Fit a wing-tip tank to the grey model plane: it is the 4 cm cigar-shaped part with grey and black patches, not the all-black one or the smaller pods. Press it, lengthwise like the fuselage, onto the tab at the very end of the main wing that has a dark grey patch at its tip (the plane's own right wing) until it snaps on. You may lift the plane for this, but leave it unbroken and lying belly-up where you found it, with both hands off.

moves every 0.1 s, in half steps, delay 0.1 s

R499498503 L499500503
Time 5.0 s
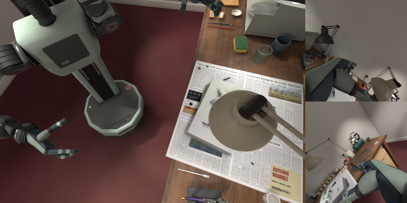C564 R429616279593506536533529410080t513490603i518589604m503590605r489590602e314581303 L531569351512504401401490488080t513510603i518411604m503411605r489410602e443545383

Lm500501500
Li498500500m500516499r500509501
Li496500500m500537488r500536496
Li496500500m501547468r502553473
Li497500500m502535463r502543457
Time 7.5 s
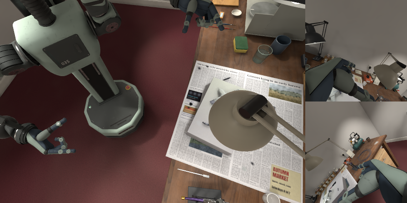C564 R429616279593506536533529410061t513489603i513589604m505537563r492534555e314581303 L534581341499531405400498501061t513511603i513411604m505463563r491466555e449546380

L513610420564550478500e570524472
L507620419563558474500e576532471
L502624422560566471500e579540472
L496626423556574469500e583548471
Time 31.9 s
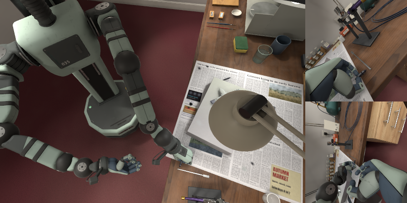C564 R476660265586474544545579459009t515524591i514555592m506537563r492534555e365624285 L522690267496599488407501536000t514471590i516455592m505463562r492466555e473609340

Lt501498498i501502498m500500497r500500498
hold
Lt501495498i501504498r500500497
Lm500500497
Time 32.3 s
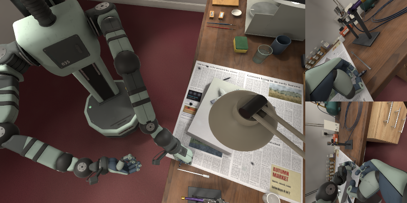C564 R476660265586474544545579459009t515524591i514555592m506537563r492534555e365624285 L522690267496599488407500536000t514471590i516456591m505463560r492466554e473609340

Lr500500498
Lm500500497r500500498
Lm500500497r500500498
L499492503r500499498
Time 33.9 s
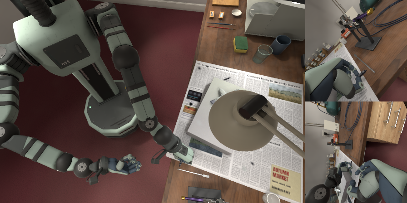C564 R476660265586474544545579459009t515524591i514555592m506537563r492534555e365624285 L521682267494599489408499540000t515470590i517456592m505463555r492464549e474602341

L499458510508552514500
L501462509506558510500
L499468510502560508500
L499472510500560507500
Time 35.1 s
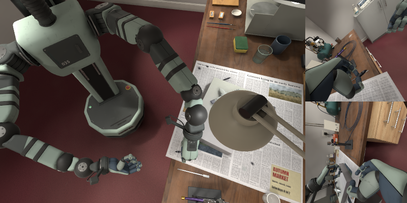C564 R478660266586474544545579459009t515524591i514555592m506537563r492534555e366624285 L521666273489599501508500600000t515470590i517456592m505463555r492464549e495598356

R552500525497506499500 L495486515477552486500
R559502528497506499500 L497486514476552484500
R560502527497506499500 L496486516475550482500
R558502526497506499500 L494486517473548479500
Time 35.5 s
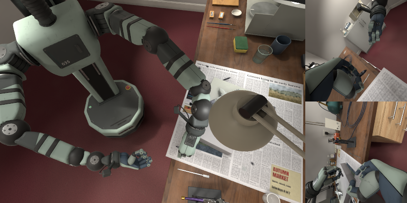C564 R489661270587475542544578456009t515524591i514555592m506537563r492534555e375626288 L521663275498599487546513588000t515470590i517456592m505463555r492464549e499603359

R558500526497508499500 L493484516471548478500
R556498527497508499500 L494484517471546478500
R559498528497508499500 L495484519471544475500
R552496525497506499500 L492482519472540477500
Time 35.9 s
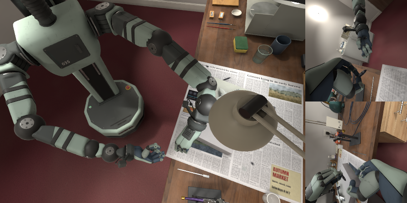C564 R502661275589475538542577452009t515524591i514555592m506537563r492534555e386628293 L521660277505594466576519562000t515470590i517456592m505463555r492464549e502609361

R544492523497504499500 L491482517476536479500
R534492517497504499500 L492484514481528484500
R523492512 L493484511486520488500
R511494507 L492490507491510493500
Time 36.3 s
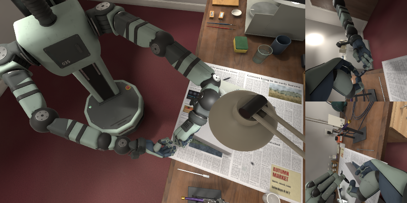C564 R513660279590476536541576449009t515524591i514555592m506537563r492534555e396629300 L521656279507585448592515537000t515470590i517456592m505463555r492464549e504612363

L491496505
hold
hold
hold
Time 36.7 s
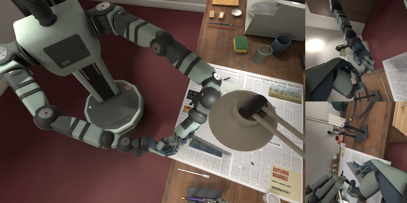C564 R515660280590476535540576449009t515524591i514555592m506537563r492534555e398630301 L521655280507583445594514532000t515470590i517456592m505463555r492464549e504612364

hold
R494496501
L490498503
hold
hold
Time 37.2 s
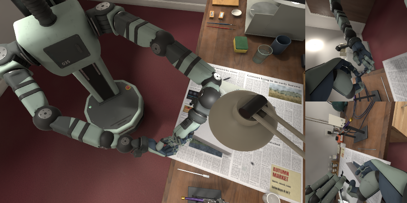C564 R514660280590476535540576449009t515524591i514555592m506537563r492534555e398629301 L520655280507583445594514532000t515470590i517456592m505463555r492464549e504612364

hold
R504492507498498501500
R512488512
R515488514
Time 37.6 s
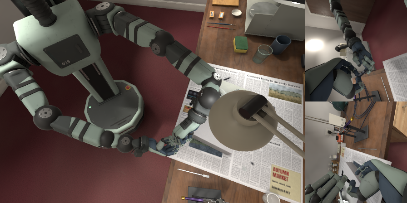C564 R515659280590476536541576449009t515524591i514555592m506537563r492534555e398629301 L520655280507583445594514532000t515470590i517456592m505463555r492464549e504612363

R515492510
R510494505
R507496508
R503496505500500500500
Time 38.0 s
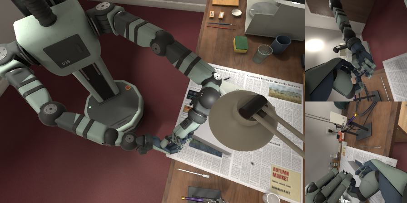C564 R519658282590476536540576449009t515524591i514555592m506537563r492534555e402629304 L520655280507583445594514532000t515470590i517456592m505463555r492464549e504612363

R500496504
R499496503
hold
hold
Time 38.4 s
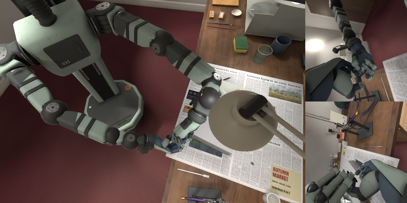C564 R520658282590477536540576449009t515524591i514555592m506537563r492534555e403629306 L520655280507583445594514532000t515470590i517456592m505463555r492464549e504612363

hold
Rt500503500i500497500
Rt500505500i501495500
Ri501495500
Ri501495500
Rt500497500i500495500
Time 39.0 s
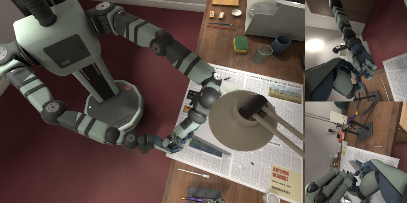C564 R520658282590477536540576449003t514528591i515551592m506537563r492534555e403629306 L520655280507583445594514532000t515470590i517456592m505463555r492464549e504612363

Rt500496500i500495500
Ri500495500
Rt500502499i500499499
Rt501506498i501497498m500500498r500500498
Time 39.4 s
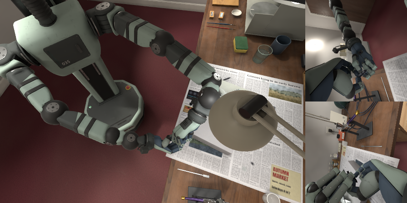C564 R520658282590477536540576449003t514525591i516545592m506537563r492534555e403629306 L520655280507583445594514532000t514470590i517456592m505463555r492464549e504612363

Rt501506498i501497497m500500497
Rt501505498i501496498r500500497
Rt500504499m500500497
Rt500505499r500500498
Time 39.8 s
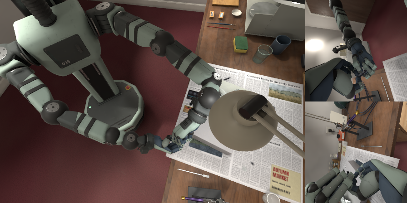C564 R520658282590477536540576449000t515528590i516544591m506537560r492534553e403629306 L520655280507583445594514532000t514470590i517456592m505463555r492464549e504612363

Ri500496498m500500497r500500498
Rt500505498i500495498r500500498
hold
Rm500500498r500500498
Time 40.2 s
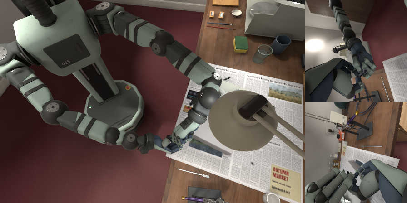C564 R520658282590476536540576449000t514528590i516544591m506537557r492534551e403629306 L520655280507583445594514532000t514470590i517456591m505463555r492464549e504612363

Lt501498499i500502499
Lt500500501i500501500
Rm500500498r500501498 Lt500501500i500499500
hold
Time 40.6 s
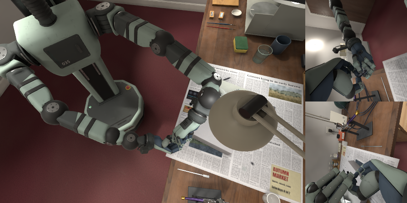C564 R520658282590477536540576449000t514528590i516544592m506537555r492534549e403629306 L520655280507583445594514532000t514471591i516456592m505463555r492464549e504612363

Lt500501500i500498500
Lt500502500i500498500
Ri501495497m500501499r500501500 Lt500506500i500495500
Lt500507501i499492500m500500504r500501503
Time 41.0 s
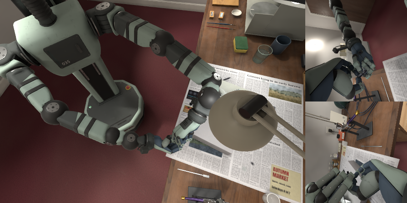C564 R520658282590477536540576449000t514528590i516544592m506537553r492535547e403629306 L520655280507583445594514532001t514472591i516454592m505463555r492464549e504611363

Lt500504500m500500505r500501504
Lt500500499m500500505r500501505
Lt500497499i499499500m500500504r500501504
hold
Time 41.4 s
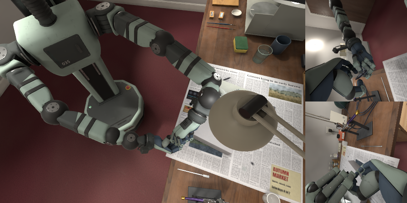C564 R520658282590477536540576449000t514528590i516544592m506538553r492536547e403629306 L520655280507583445594514532010t514478591i516446592m505463559r492466553e504612363

hold
Lm500500501r500500501
hold
L495494503t500504501i499496500
L495490503t500508502i499492500
L495484503t499510502i499490500
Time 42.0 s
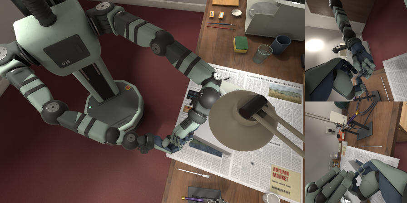C564 R520658282590477536540576449000t514528590i516544592m506538553r492536547e403629306 L520655280507583445594514532008t514476590i515446592m505463562r492466556e504611363

L494480506t499508501
L504482519500498500500t499504499
L523488542501494502500e514478524
L540496562502484503500e517444536
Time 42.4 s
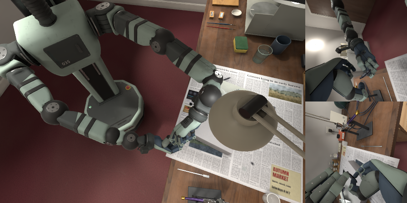C564 R520658282590476536540576449000t514528590i516544592m506538553r492536547e403629306 L521652281507583445593514533023t513486592i514436592m505463562r492466556e505609364

L550498575502472508500e511420545
L556498585503460510500
L560500588504454511500
L563504586504450514500
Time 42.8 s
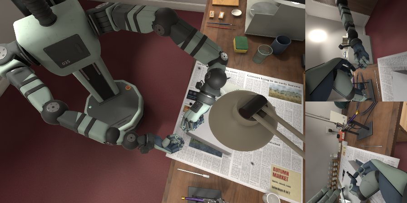C564 R520658282590477536540576449000t514528590i516544592m506538553r492536547e403629306 L533652295513584448584518550023t513486591i514436592m505463562r492466556e507593373

L567508584505448516500
L564508580505446516500
L563506574507446515500
L564508571507444515500
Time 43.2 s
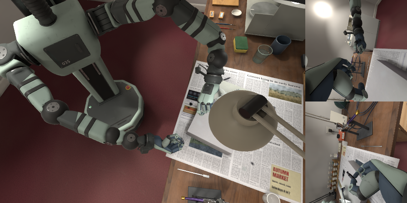C564 R520658282590477536540576449000t514528590i516544592m506538553r492536547e403629306 L548653313522588457557524579023t513486591i514436592m505463562r492466556e508583383

L563510567504444514500
L563514562504444514500
L563516558505446516500
L563518551507448515500
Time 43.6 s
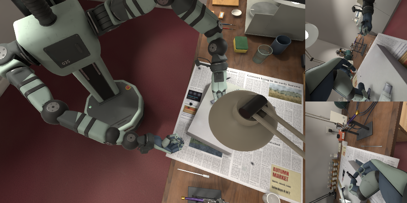C564 R520658282590476536540576449000t514528590i516544592m506538553r492536547e403629306 L562656328527592470518526595023t513486591i514436592m505463562r492466556e509579390

L559520539504452511500
L550522526503458510500
L539520514502468508500
L524514504501480506500
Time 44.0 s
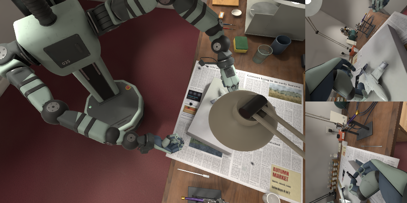C564 R520658282590477536540576449000t514528590i516544592m506538553r492536547e403629306 L575661337525595483481522596023t513486591i514436592m505463562r492466556e510581392

L510506501501490502500
hold
hold
hold
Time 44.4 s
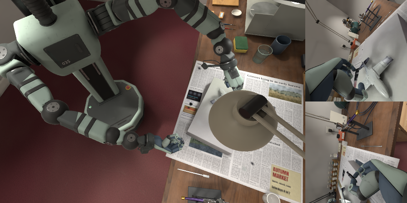C564 R520658282590477536540576449000t514528590i516544592m506538553r492536547e403629306 L579663337524596486471521593023t513486591i514436592m505463562r492466556e510583391

hold
L497498499
L499498498
hold
hold
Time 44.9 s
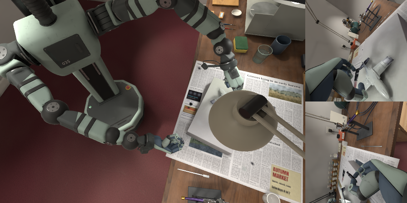C564 R520658282590477536540576449000t514528590i516544592m506538553r492536547e403629306 L579663337525596486471521593023t513486591i514436592m505463562r492466556e510583391

hold
L501506502502500499500
L505514504503500498500
L508518505503498498500
L508518505503498498500
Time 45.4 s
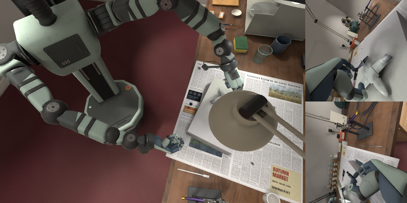C564 R520658282590477536540576449000t514528590i516544592m506538553r492536547e403629306 L580665337525596488471519594023t513486591i514436592m505463562r492466556e511584390

L507518503
L504520500
L502518499
L502512499
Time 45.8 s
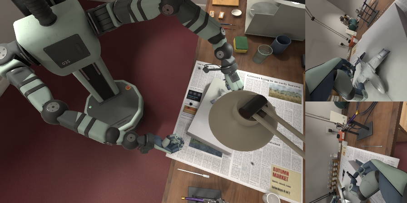C564 R520658282590477536540576449000t514528590i516544592m506538553r492536547e403629306 L582670338526596489471518594023t513486591i514436592m505463562r492466556e512588389

L500506500
L498506501
hold
hold
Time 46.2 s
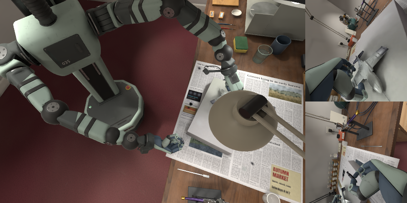C564 R520658282590477536540576449000t514528590i516544592m506538553r492536547e403629306 L583672337526596489471518594023t513486591i514436592m505463562r492466556e513591389

hold
Lt501497500i500504500
Lt501495500i500505500
Li501505500
Li501505500
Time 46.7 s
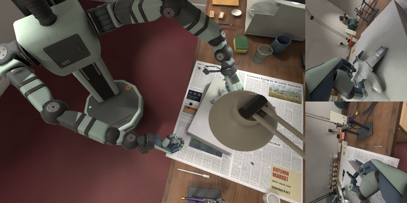C564 R520658282590477536540576449000t514528590i516544592m506538553r492536547e403629306 L583672337526596489471518594018t514483591i514439592m505463562r492466556e513591389

Li501505500
Lt500498500i500505500
Lt500497500i500505500
Lt500496500i500505500
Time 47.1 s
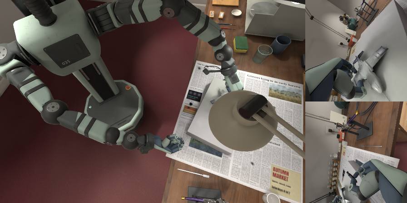C564 R520658282590477536540576449000t514528590i516544592m506538553r492536547e403629306 L583672337526596489471518594013t514480591i515445592m505463562r492466556e513591389

Lt500500499i500501499
Lt500497498i501503498m500500499r500500499
Lm500500497r500500497
Lt501495498i501505498
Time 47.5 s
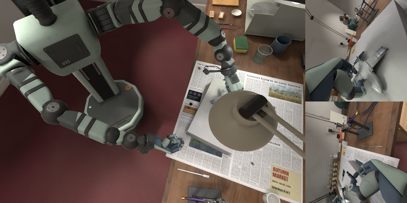C564 R520658282590477536540576449000t514528590i516544592m506538553r492536547e403629306 L583672337526596489471518594012t514479591i515446592m505463562r492466555e513591389

Lt500496498m500500497
Lm500500497r500500498
hold
L497492502
L497484502r500499499
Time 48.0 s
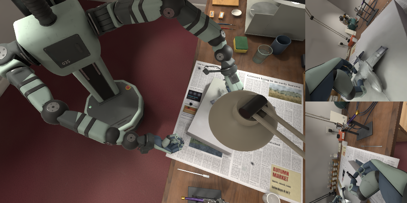C564 R520658282590477536540576449000t514528590i516544592m506538553r492536547e403629306 L583672337526596489471518594011t515479591i515446592m505463557r492466552e513591389

L497476499
L497474499
L496476500
L497476502
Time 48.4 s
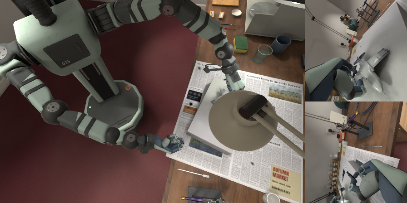C564 R520658282590477536540576449000t514528590i516544592m506538553r492536547e403629306 L583669337526596489471518594011t515478591i515446592m505463557r492465551e512589389

L497480502
hold
hold
hold
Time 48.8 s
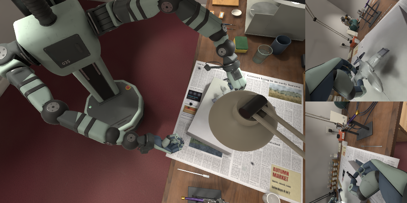C564 R520658282590477536540576449000t514528590i516544592m506538553r492536547e403629306 L583665337526596489471518594011t515478591i515446592m505463557r492465551e512586389

R494494501498502501500 L489478490492502498500
R491492501497504502500 L480456475483502494500
R489490497497506502500 L465444453474504492500
R489490497495508503500 L450446432472504491500
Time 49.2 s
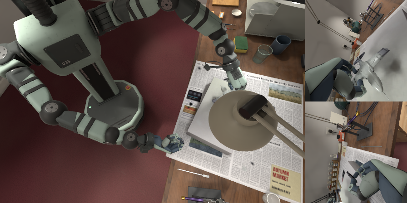C564 R520657282591478535539576448000t514528590i516544592m506538553r492536547e402628305 L581661335527595483472524593011t515478591i515446592m505463557r492465551e511584390

R492490498496510505500 L442454423472504491500
R492490498496510505500 L438460420470504492500
R493490500495510503500 L436464420470504492500
R493490500495510503500 L433470419473504493500
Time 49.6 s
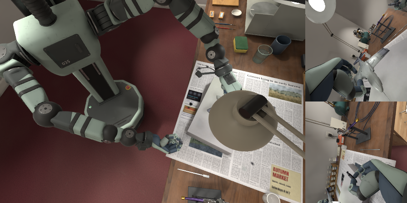C564 R519656281594481530533575443000t514528590i516544592m506538553r492536547e400625302 L570651318532587463476545586011t515478591i515446592m505463557r492465551e507578389

R492492498495510503500 L428474419474504492500
R491492496495510503500 L427480425474504492500
R492490498495508503500 L427486432475504494500
R493490500495508503500 L433492442479502496500
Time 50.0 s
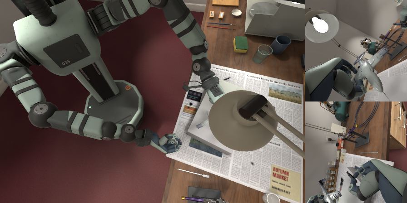C564 R518655280596485523527574438000t514528590i516544592m506538553r492536547e399622301 L556646301535576446481563576011t515478591i515446592m505463557r492465551e505577383

R496492500497506502500 L443498460485502495500e498516478
R496494500498504501500 L457500475491502496500
R496494500498502501500 L475502489495500499500
L489498497
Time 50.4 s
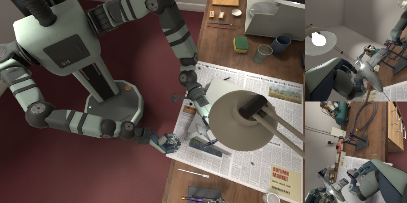C564 R517653280597487519523572435000t514528590i516544592m506538553r492536547e399620300 L544645291536568437484571568011t515478591i515446592m505463557r492465551e504579378

hold
hold
R503498501500504500500
R509496499501506502500
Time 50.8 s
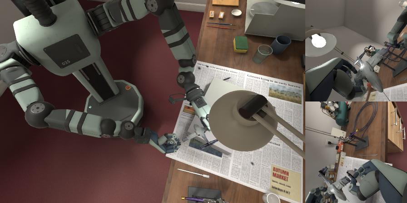C564 R517653279597487519522572434000t514528590i516544592m506538553r492536547e399619300 L543645290537568436484572567011t515478591i515446592m505463557r492465551e503579378

R508496502
R503496501500502500500t502505498
hold
hold
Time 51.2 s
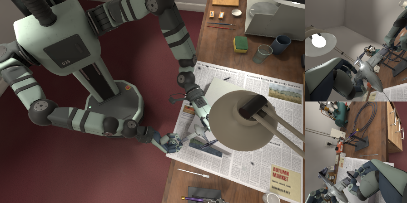C564 R519653279598488516520573434000t515528591i516544592m506538553r492536547e401619302 L543645291536568436484572567011t515478591i515446592m505463557r492465551e503579378

hold
R498498504496504498500
R498496504493506497500
R496496505492506498500
